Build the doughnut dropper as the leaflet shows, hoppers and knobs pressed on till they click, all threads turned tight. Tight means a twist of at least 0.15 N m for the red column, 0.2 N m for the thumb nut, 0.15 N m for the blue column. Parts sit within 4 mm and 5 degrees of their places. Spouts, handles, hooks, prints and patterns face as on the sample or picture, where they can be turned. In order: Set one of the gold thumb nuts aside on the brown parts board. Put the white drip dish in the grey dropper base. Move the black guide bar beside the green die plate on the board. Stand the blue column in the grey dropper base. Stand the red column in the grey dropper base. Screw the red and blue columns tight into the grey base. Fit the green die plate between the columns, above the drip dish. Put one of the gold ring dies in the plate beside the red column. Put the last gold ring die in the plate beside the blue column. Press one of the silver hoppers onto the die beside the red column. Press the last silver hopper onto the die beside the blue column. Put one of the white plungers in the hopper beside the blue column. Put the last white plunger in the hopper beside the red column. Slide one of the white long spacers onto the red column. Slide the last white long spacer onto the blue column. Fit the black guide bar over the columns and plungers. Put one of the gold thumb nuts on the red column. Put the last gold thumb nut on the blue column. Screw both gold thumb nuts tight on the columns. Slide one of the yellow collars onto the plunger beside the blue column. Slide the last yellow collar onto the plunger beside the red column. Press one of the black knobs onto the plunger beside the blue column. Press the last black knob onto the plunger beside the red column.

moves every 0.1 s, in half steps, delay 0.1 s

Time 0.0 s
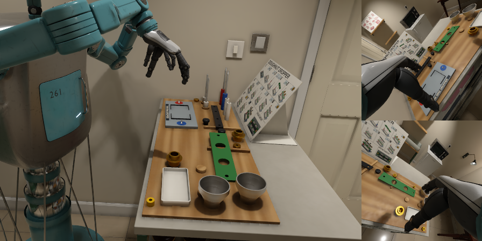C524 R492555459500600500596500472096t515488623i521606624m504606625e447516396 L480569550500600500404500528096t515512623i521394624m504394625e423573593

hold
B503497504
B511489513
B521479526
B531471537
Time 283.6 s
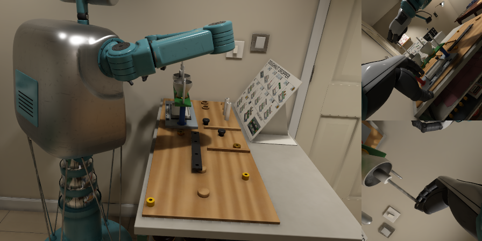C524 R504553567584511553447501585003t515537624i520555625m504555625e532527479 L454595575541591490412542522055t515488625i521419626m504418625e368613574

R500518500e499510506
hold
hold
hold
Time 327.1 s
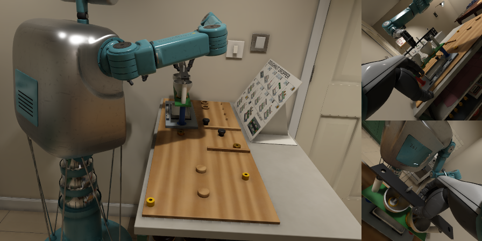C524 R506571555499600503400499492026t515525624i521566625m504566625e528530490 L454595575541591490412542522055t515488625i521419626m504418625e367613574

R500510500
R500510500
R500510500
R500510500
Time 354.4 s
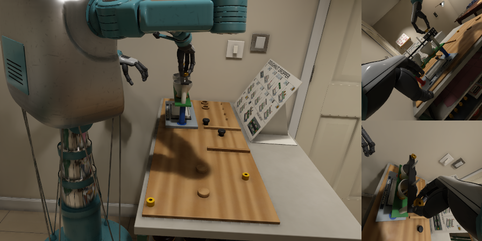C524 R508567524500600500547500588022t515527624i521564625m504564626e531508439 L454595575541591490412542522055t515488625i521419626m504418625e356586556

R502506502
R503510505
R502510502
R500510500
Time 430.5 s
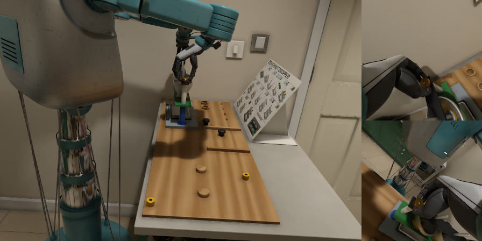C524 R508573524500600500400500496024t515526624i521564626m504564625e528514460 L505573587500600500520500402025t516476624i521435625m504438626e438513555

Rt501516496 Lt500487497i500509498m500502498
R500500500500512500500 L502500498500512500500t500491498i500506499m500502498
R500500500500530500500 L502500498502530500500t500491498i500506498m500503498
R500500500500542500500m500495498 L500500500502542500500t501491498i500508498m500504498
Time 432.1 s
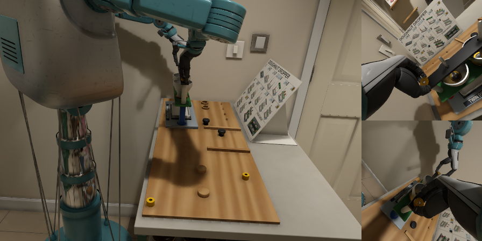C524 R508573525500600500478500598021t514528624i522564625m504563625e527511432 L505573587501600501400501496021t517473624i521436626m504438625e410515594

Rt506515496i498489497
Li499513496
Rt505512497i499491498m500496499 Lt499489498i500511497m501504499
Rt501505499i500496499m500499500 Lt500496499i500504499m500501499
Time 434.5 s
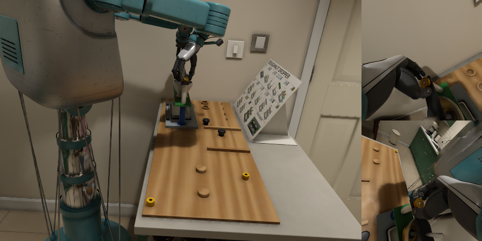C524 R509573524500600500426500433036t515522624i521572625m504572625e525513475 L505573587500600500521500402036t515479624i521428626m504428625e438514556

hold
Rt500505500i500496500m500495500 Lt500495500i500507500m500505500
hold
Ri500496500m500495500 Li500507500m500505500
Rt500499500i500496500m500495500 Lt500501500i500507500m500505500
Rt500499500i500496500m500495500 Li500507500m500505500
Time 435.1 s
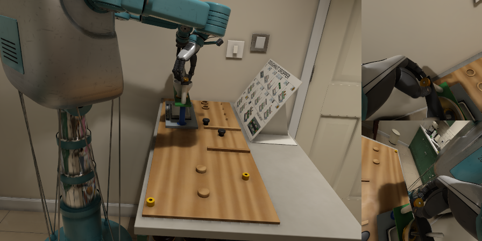C524 R509573524500600500426500433028t515525624i521569625m504568625e525513475 L505573587500600500520500402027t515475624i521434626m504433625e438514556

Ri500496500m500495500 Li500502499m500505500
Ri500496500m500495500 Lm500505500
Ri500496500m500500499 Lm500506500
Rt500504500i500499500m500498499 Lt500496499i500505499m500501499
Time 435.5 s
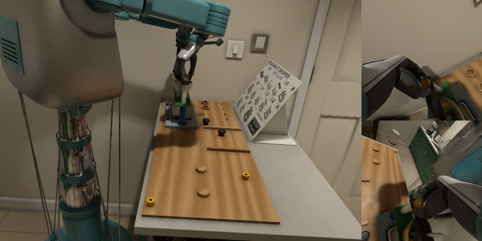C524 R508573524500600500426500433025t515524624i521565625m504563626e525513475 L505573587500600500521500402025t515477624i521436626m504438626e438514557

Rt501513497i500494498m500496498 Lt501487497i499511497m500504497
Rt501518496i500491497m500493498 Lt501479494i499516495m500506496
Ri500490497 Lt502479494m500507497
R500500500500506500500t501516496i499489497m501492498 Lt501485496i500512496m500505498
R500500500500522500500
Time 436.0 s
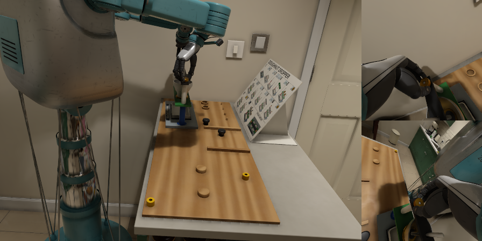C524 R509573524500600500424500435021t516527624i521563625m504563626e525513475 L505573587500600500521500402021t515474624i521438625m504439625e438514557

R500500500500534500500m501492497e507496479
R500500500500536500500t502517495 Lt502483496i499514496m500506498
R498500502502536500500t503520494i499489496m500490496 Lt502480495i498515495
R498502502502538500500t504522493i499487495 Lt503478494i498517494m501507497
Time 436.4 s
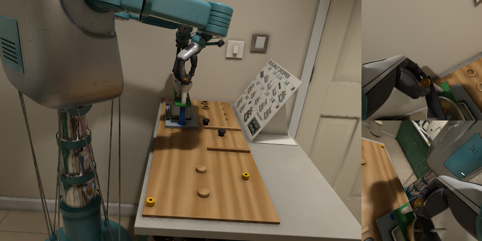C524 R508573524500600499412500453021t514527624i521562625m505563626e526513472 L505573587500600500521500402021t515474624i522438626m504439625e438514556

R500500502500536500500t504523493m500489496 Lm501507497
R500500502500530500500t505523493
R500500502500526500500
R500500502502524500500
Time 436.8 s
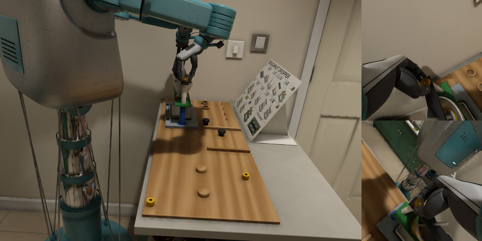C524 R508573524500600499403500475021t512527624i521561625m504563626e528514466 L505573587500600500521500402021t515474624i521437626m504439625e438514556

R500500502502520500500
R499500504500516500500t507523492
R499500504500510500500
R499500504500508500500
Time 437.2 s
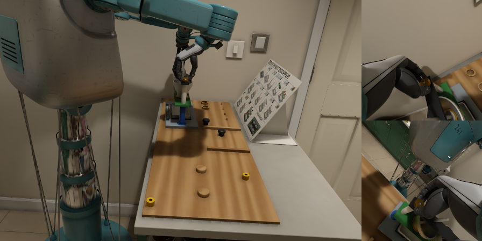C524 R508573524500600499401500488020t512527624i521561625m504563626e528514462 L505573587500600500520500402021t515474624i521437626m504439625e438514556

R501500504502508498500t508523493m500489495
R501500504502510498500
R499500504500510500500
R501500504500508500500
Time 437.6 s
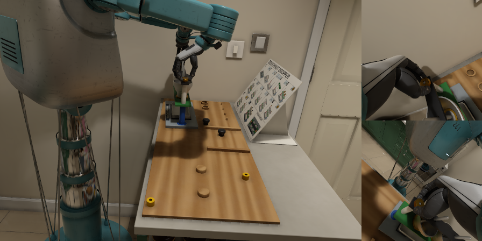C524 R508573524500600500400500493020t513527624i521561625m504563626e528514460 L505573587500600500520500402021t515474624i521437626m504439625e438514556

R501500504500508500500
R501500504500510500500
R501500504502510500500
R501500504502508498500e503492492
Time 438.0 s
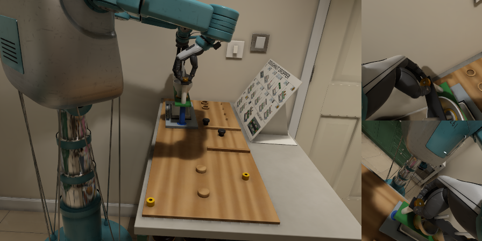C524 R508573524500600499400500500020t514527624i521561625m504563626e529515459 L505573587500600500520500402021t515474624i521437626m504439625e438514556

R501500504500508498500t508523493
R501500504500510500500
R501500504502510500500
R501500504502508500500 Li499518493m500506497
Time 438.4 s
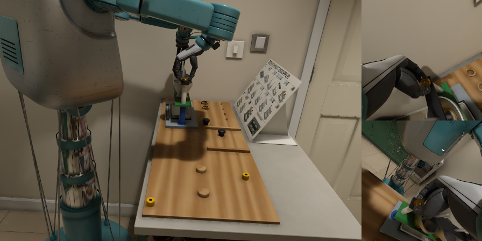C524 R508573524500600499400500505020t514527624i521561625m504563626e529514458 L505573587500600500520500402021t515474624i521437626m504439625e438514557

R501500504500508500500
R501500504500510498500
R501500504500510498500
R500500500500498500500 L500500500
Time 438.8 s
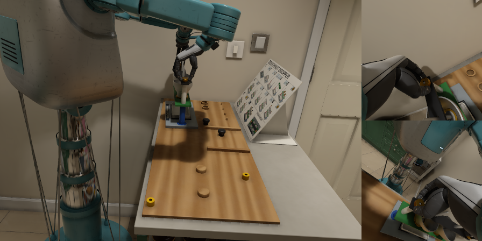C524 R508573524500600499401500511020t515527624i521561625m504563626e529514456 L505573587500600500520500402021t515474624i520437626m504439625e438514557

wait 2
R500500502500502500500
hold
Li500518493m500505498
R502500502500510500500
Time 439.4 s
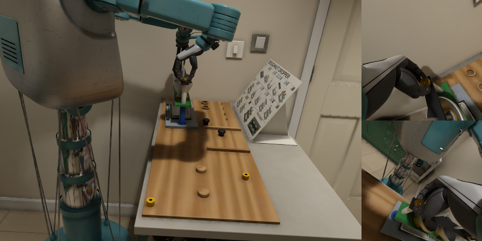C524 R508573524500600499400500508020t515527624i521560624m504563625e529514457 L505573587500600500520500402021t515474624i520438626m504439625e438514557

R503500505502520500500 Lt503481494i500517494m500504499
R503500506502524500500 Lt502485496i500514495m501503499
R503500506502524500500 Lt502484496
R503500505502526498500 Lt502482495i499516494m501504499
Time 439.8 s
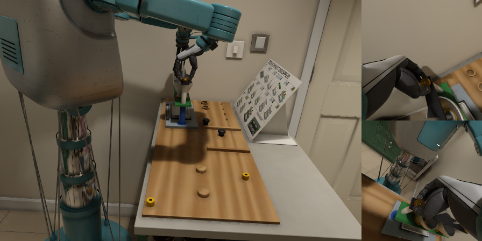C524 R508573524499600500402499520020t515527624i521560624m504563626e529514453 L505573587500600500521500402021t515474624i521437626m504439625e438514557

R503500505500526498500 Lt502480494i499518493m500505498
R503500505500526500500 Lt502478493
R503500506502524500500
R503500506502518500500 Lt502481495i498517494m500504499
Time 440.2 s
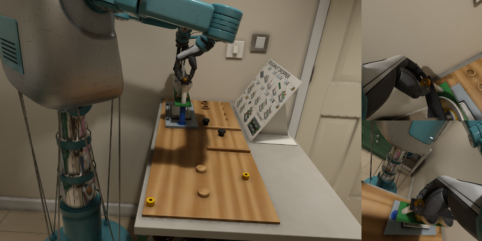C524 R508573524499600500407500537020t514527624i521560624m504564626e529514448 L505573587500600500521500402021t515474624i522438626m504439625e438514557

Lt502480494i498518493
Rt509523492i499490496m501487495 Lt502479493m500505498
Li499519493
hold
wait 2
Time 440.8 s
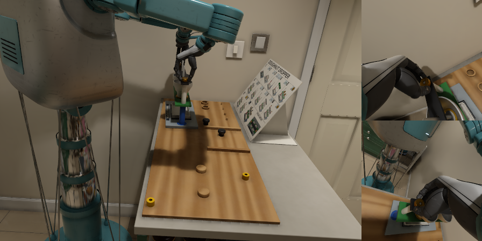C524 R508573524499600500409499541020t514527624i522560624m504564626e529514448 L505573587500600500520500402021t515474624i520437626m503439625e438514557

Rt510523492
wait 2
R503500505500508498500
R503500505500516498500
R503498505500520500500
R503498505500520500500
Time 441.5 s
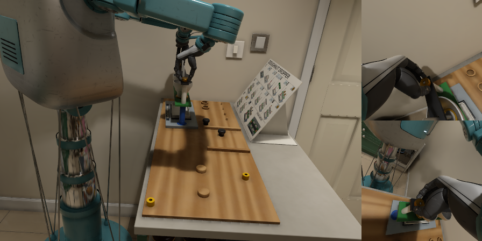C524 R508573524500600500411500546020t514527624i522560624m504564626e529514447 L505573587500600500520500402021t515474624i520437626m503439625e438514557

R503500505500518500500
R503500505502518498500
hold
Rt511523492i497489496
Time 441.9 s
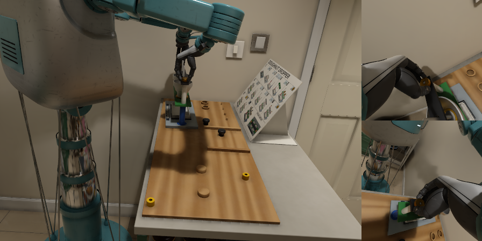C524 R508573524500600500417500556020t515527624i523561624m504564626e529513444 L505573587500600500520500402021t515474624i520437626m503439625e438514557

R501498504500504500500
R502498502t506522493 Lt502485497i500515495m501502500
hold
Rt502522493
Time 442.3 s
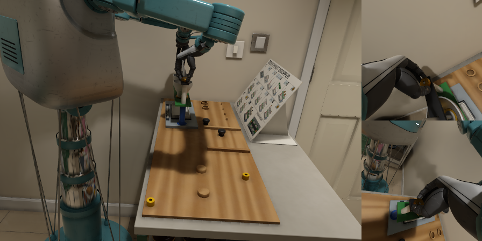C524 R508573525500600500418500557019t521528624i521562625m504562625e529513444 L505573587500600500520500402021t515474624i521438626m504439626e438514557

Lt502485496
Rt500522493
hold
R502500500500510500500e501490494
R502500500500520500500t499522493
R504500501500524500500
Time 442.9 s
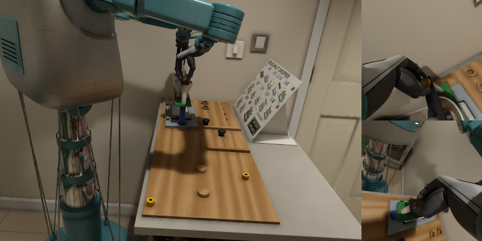C524 R508573524500600500419500559019t520528624i520562625m504562625e529513443 L505573587500600500521500402021t515474624i522438626m504439626e438514556

R504500501500524500500
R504500503500524500500
R504500503500526498500
R504500503500526498500t500522493i500488496
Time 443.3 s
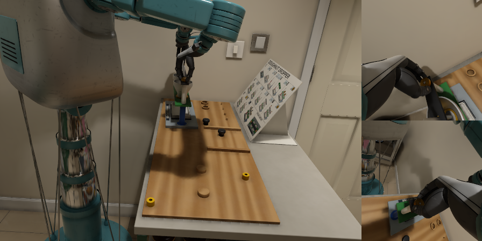C524 R508573524499600500430500571020t518527624i520562625m504563626e529512440 L505573587500600500521500402021t515474624i522438626m504439626e438514556

R504500503500526500500 Lm500502499
R506500503500526500500 Lt502484495i499516494
R506500503500524500500 Lt501485496i499515494
R504500503500524498500
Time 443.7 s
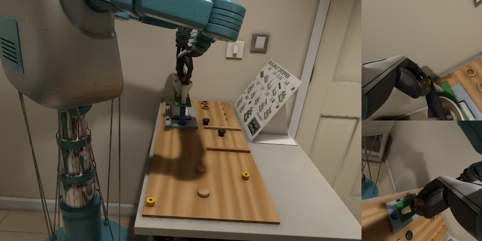C524 R508573524499600500446500584020t515527624i522560624m504563626e528511436 L505573587500600500521500402021t515474624i522438626m504439626e438514556

R506500503500526498500 Lt502483495i498516494m500503499
R506500503502526500500 Lt502480494i498518493
R506500503502526500500 Lt502483495i498516494
R506500503500526498500t506524493i498490497 Lt502480494i499518493
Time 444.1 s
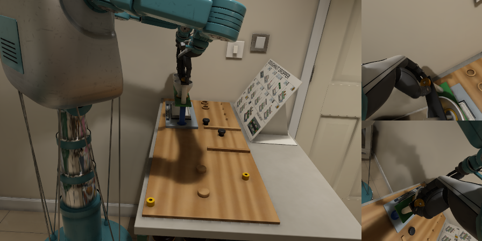C524 R507573525500600500459500591020t513527624i522560624m504564626e528510434 L505573587500600500521500402021t515474624i521438625m504439626e438514556

R508500503500526498500 Lt502478494i499519493m500504499
R508500503500526500500
R508500501500526500500t508524492m501487494 Lt502478493
R508500501500526498500 Li498520492
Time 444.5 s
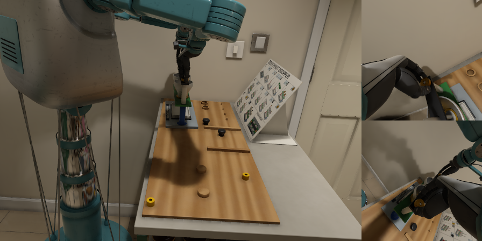C524 R507573525499600500475500597020t512526624i522559625m504564626e527511432 L505573587500600500520500402021t515474624i522438625m504439626e438514556

R508500501500526498500 Lt502480494i498519493
R508500501500526500500t510524492 Lt502486496i499515494m501502499
R508500501500526500500 Lt502483495i500517494
R508500501500520498500e502496502 Lt502481494i500518493m501503498
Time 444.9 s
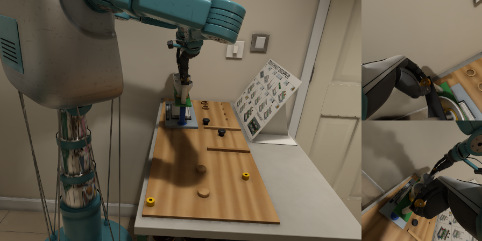C524 R507573525499600500492500600020t511527624i522559625m504564626e527511432 L505573587500600500520500402021t515474624i520437625m504439626e438514556

Re502494502 Lm500503499
Rt512525492 Lt501485496i499515494m500502499
Li498515495
hold
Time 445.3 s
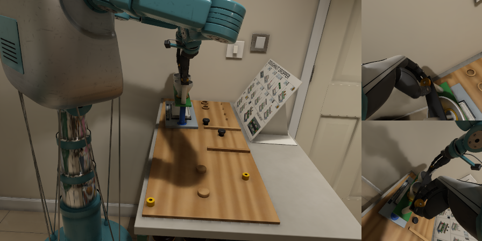C524 R507573525500600500499500600020t512526624i522559625m504564626e527511432 L505573587500600500521500402021t515474624i522438625m504439626e438514556

Lm500502500
hold
Lt502485496
Lm500502499
